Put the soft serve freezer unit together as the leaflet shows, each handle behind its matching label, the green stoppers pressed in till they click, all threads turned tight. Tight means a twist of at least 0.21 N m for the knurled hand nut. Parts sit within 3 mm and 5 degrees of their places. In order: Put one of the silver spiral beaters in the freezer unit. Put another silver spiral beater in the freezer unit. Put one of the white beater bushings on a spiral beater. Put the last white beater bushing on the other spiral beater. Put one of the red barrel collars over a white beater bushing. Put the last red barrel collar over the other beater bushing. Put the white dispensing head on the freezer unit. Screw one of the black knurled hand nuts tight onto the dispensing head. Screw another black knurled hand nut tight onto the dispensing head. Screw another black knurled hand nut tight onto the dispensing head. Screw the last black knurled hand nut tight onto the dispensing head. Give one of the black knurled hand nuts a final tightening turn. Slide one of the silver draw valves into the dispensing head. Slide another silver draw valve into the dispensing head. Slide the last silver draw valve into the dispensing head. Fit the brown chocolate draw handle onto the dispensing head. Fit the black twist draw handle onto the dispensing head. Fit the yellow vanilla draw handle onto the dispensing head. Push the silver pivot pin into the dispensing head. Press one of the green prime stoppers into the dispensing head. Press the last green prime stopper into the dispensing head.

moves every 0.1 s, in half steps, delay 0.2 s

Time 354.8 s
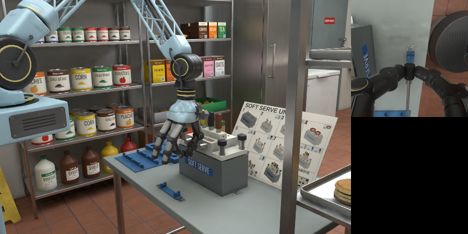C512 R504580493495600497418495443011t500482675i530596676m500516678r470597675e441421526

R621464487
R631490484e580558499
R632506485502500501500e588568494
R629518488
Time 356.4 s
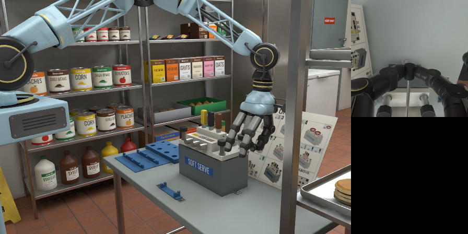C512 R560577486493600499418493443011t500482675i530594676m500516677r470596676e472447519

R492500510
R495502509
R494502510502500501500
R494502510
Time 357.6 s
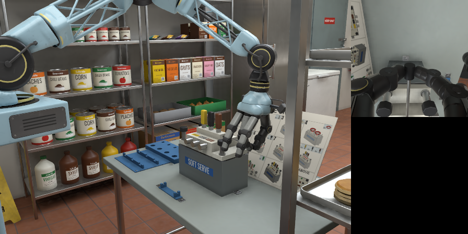C512 R558578489492600500418494444011t500482675i530594676m500516677r470596676e471446520

hold
R503498497
R505498491
R510500487
R508500486
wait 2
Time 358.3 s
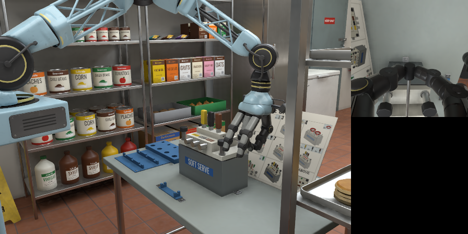C512 R559578488492600500418494444011t500482675i530594676m500516677r470596676e472446519

hold
R499500502
R496500505501502503500
R495500509
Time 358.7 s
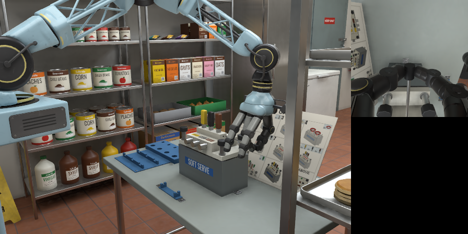C512 R560578487492600500418494444011t500482675i530594676m500516677r470596676e473446518

R494500510
R491500512502500501500
R492498510
R493498508
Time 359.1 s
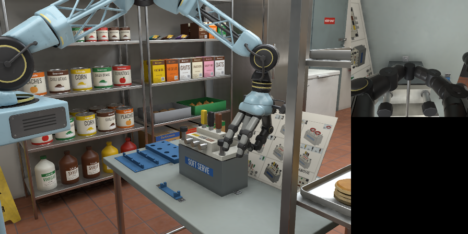C512 R559578489491600501417493444011t500482675i530594676m500516677r470596676e472446519

R491500512
R499500502
hold
hold
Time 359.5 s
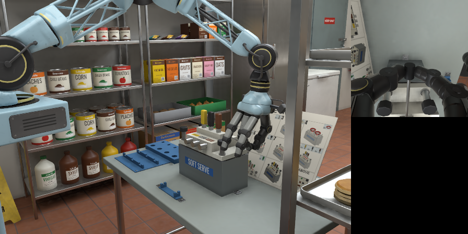C512 R558578489491600501417494445011t500482675i530594676m500516677r470596676e472445519

hold
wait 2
R503500497
R505500491
R508500486
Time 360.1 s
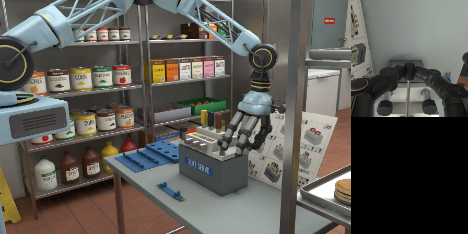C512 R558578489491600502417494444011t500482675i530594676m500516677r470596676e472446519

R507500488
hold
hold
hold
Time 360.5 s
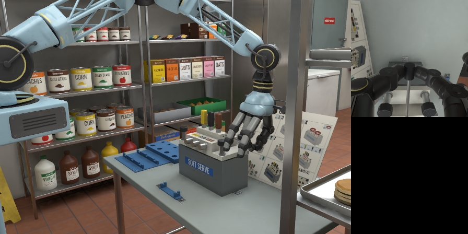C512 R560578487491600502417493444011t500482675i530594676m500516677r470596676e473446517

R499500502
R498500506502500501500
R495500509504500501500
R494500510504500501500
R494500510
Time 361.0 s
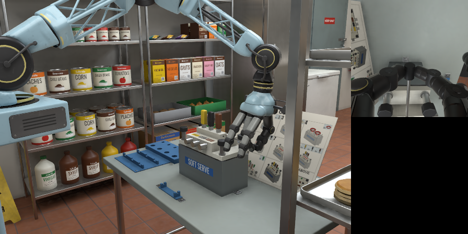C512 R560578487491600502417494444011t500482675i530594676m500516677r470596676e473446517

R494500510501500503500
R492500510
R500500500500500500500
hold
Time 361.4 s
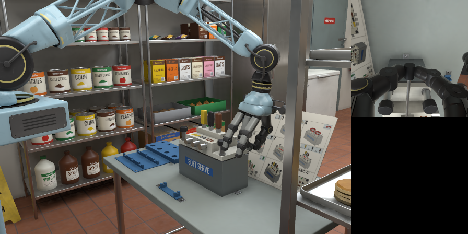C512 R559578489490599504417494444011t500482675i530594676m500516677r470596676e473446517

hold
hold
hold
hold
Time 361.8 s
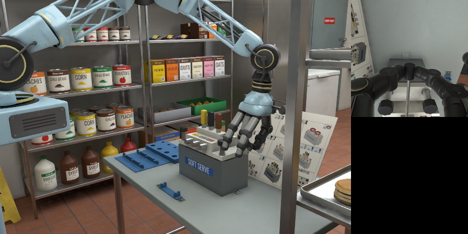C512 R559578489490599504417494444011t500482675i530594676m500516677r470596676e473446517

R502500494
R506500490
R508500486
R509500488
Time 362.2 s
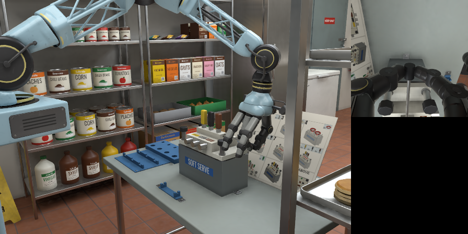C512 R559578489490599504417494444011t500482675i530594676m500516677r470596676e473446517

R505498493
hold
hold
R500500500
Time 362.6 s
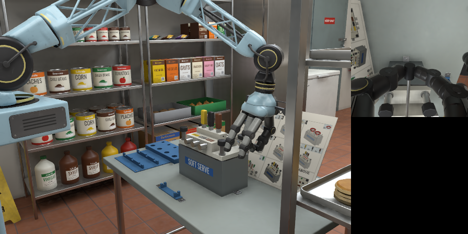C512 R560578487490599504417494444011t500482675i530594676m500516677r470596676e475446516

hold
R497500501496500499500
R494500504491498495500
R490500509491498495500
R491498512495500496500
R493498508
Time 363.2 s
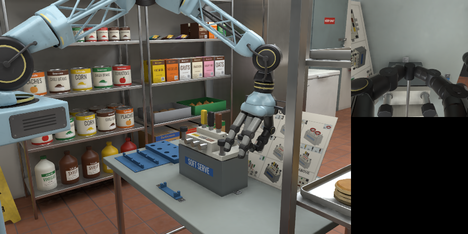C512 R560578487491600501417493444011t500482675i530594676m500516677r470596676e473446518

R493500508498500499500
R492500510
R491500512498500499500
R492498510
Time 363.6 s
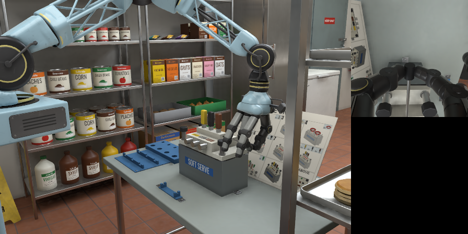C512 R558578489493600499417494444011t500482675i530594676m500516677r470596676e471445520

R493500508
R495500509
R494500510
R494498510
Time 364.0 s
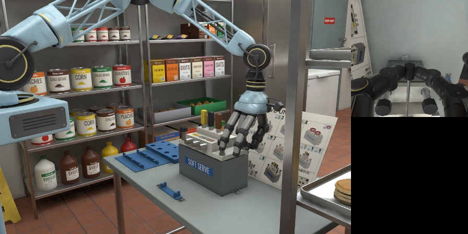C512 R557578491494600498417494444011t500482675i530594676m500516677r470596676e469445522

R492500510
R492500510
R492500510
R494498510
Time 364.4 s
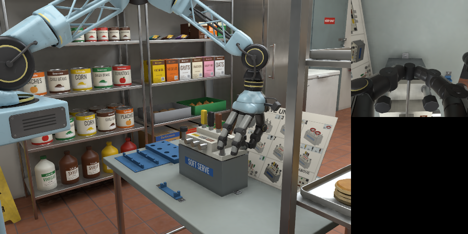C512 R555578493494600498417493444011t500482675i530594676m500516677r470596676e468444523

R494498510
R494500510
R492500510
R492500510
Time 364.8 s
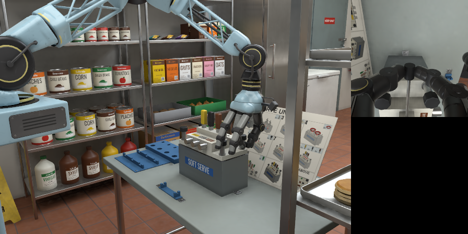C512 R554578495494600498417493444011t500482675i530594676m500516677r470596676e466444524

R492498510
R492498510
R494500510
R494500510
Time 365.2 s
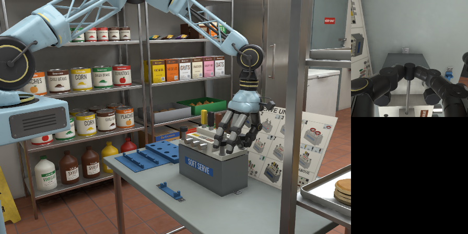C512 R553578497494600498417493444011t500482675i530594676m500516677r470596676e465443525

R494500510
R492498510
R492500510
R492500510
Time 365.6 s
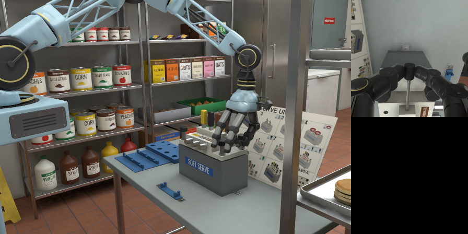C512 R551578499494600498417493444011t500482675i530594676m500516677r470596676e464443526

R494500510
R495498509
R496500505
hold
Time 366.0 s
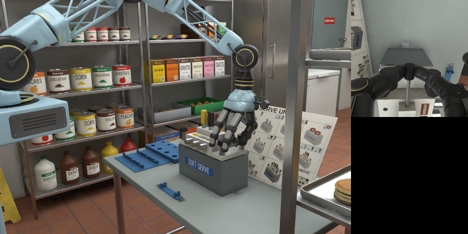C512 R550578501494600498417494444011t500482675i530594676m500516677r470596676e462442527

hold
hold
Rt500512495m500480492r500499500
Rt500504499m500494498r500499500
Rt500499500m500501500r500501500
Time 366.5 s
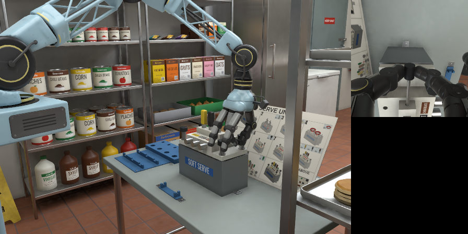C512 R549578502494600498417493444011t500482675i530594676m500516678r470595676e462442528

Rr500501500
Rt500499500
Rm500500499
Rt500497499m500502499
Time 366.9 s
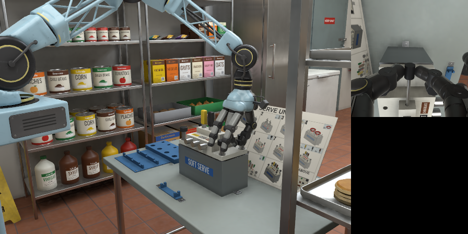C512 R549578502494600498417493444015t500480676i530594676m500518678r470596676e462442528

Rt500494500i500511494m500505500r500511494
Ri500517491m500505500r500517491
Rt500497500i500517490r500519488
R504500495t500499500i500515490r500515489
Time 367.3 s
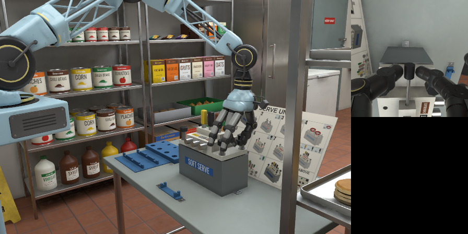C512 R549578502494600498417493444022t500476675i530600674m500521678r470601673e462442528

R515500478i500513491r500512491
R526500461501494498500i500510493r500509493
R526500456508468495500i500506495
R519502462516444493500i500503497r500502498e529468436
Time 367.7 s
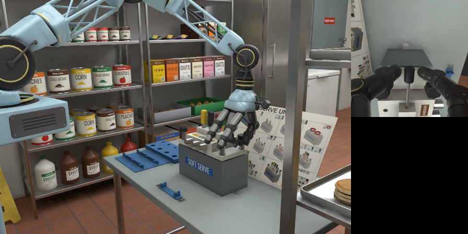C512 R551578499494600498418493444026t500474676i530620661m500524678r470621660e463443527

R510502469520432493500e532462424
R506502479521428495500i500504496e532464418
R503502482523426496500e535472415
R503502482523422501500
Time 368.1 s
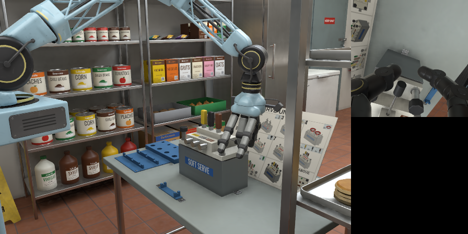C512 R555579492497600506445504416026t500474676i530621660m500524678r470624657e469438515

R502502484525424503500
R501502492519440505500
R495502502514462503500
R483500521506482502500
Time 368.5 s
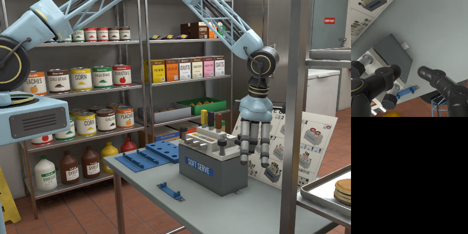C512 R555579489489598519495519402026t500474676i530621660m500524678r470625657e477435499

R478498530502494501500
R474500535
R475500535
R475500535
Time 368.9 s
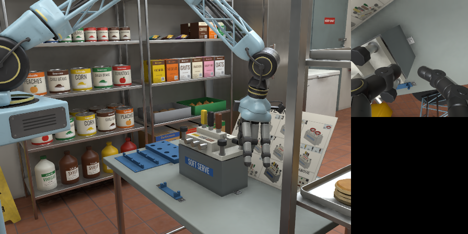C512 R552579494486597521507522403026t500474676i530621660m500524678r470625657e478434496

R476500534
R478500530
R482500525
R488498519
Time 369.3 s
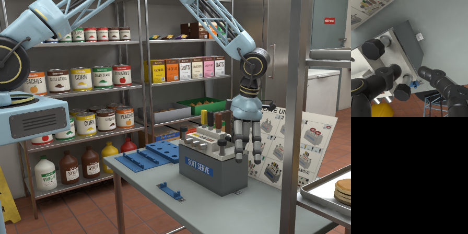C512 R547580501486597521507522403026t500474676i530621660m500524678r470625657e475432499

R490500513
R495500509
hold
Rt500498501
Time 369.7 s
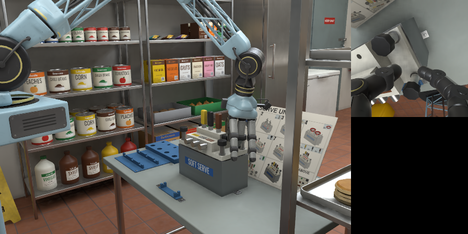C512 R545579504486597521507522403025t500475675i530621660m500524678r470625657e473431501

hold
R499498497t500497501
R508486486
R515462478t500495501
R511420487496500499500t500498501
R496386509494502498500t500499500
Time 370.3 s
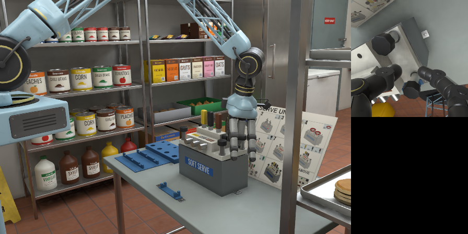C512 R545578503486597521507523403026t500475676i530621660m500524678r470625657e473430500

R481370538493502497500
R471378557491502496500e414438529
R462400582491502496500e411450540
R450424605491502496500
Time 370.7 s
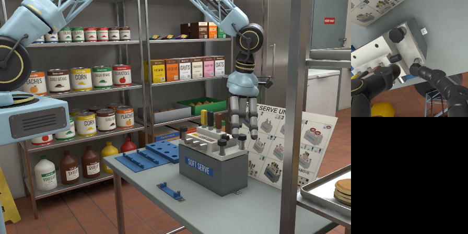C512 R545558504488597519506520402028t500473676i530621660m500524678r470625657e462420500

R444454622493502497500
R442478626493500497500
R441502629494500500500
R441514629494500498500
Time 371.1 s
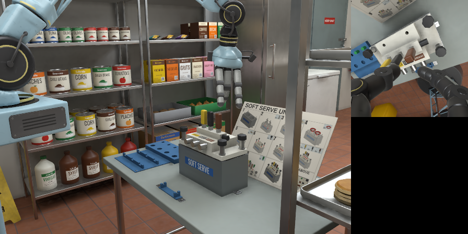C512 R536542524491599513505514401028t500473676i530621660m500524678r470625657e445411509

R441524629494502498500
R440528627494502498500
R441534625494502498500
R443540624495502496500
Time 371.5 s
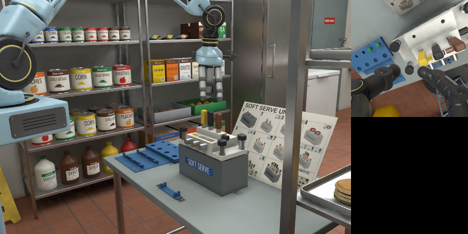C512 R525544550493599509504509400028t500473676i530621660m500524678r470625657e435412520

R445550618495502496500
R447562614495500496500e467556573
R452578606494502498500e473568575
R456592597494502498500
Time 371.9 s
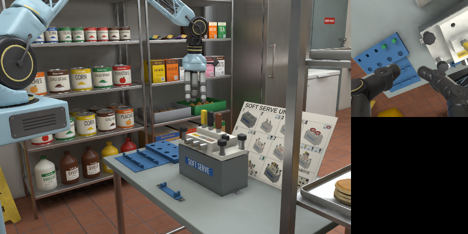C512 R513552576495600504503504400028t500473676i530621660m500524678r470625657e427420534

R462606582495502496500
R469616567495502496500
R476626551495502496500
R485630537495502496500
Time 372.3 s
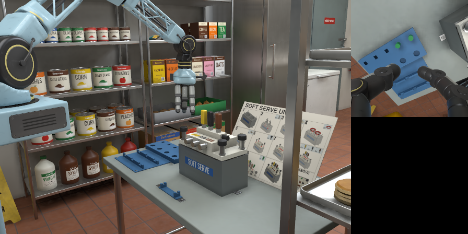C512 R504570596497600499502499400028t500473676i530621660m500524678r470625657e423436549

R489620522497502497500
R495598513497500497500
R499568504499500497500
R500544500
